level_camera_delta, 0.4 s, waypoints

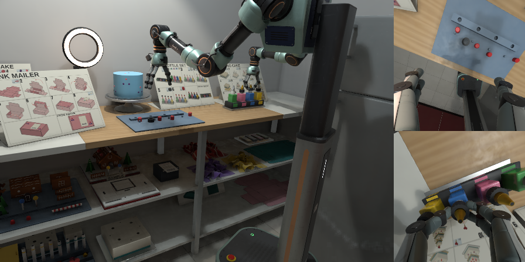R 382 333 1946, -2 100 1, -97 -2 -25, 23, tips 0 -21 145, 12 19 146, -12 19 146. L -165 246 1394, 0 100 0, 60 0 80, 126, tips 0 75 145, 12 -74 147, -12 -74 147. Base. Camera 466, 2 32 95, 100 -6 0

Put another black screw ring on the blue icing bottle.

R500500499500603500486t500527488i500479492m500478491 L500500500 B500500500
